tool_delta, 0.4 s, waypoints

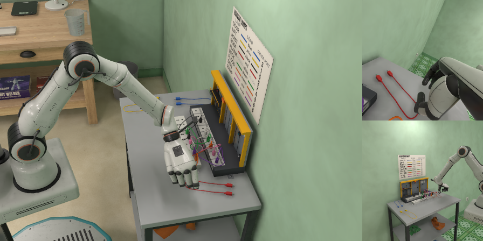R 97 1178 992, 27 96 -11, 24 -18 -95, 11, tips 24 43 155, 25 90 157, 9 61 105, -14 57 93, -30 55 85. Base. Camera 2033, 3 65 76, 100 -4 0

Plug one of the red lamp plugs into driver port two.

R600529543501524549499t500500500i500500500m500500500r500500500l500500500 B500500500
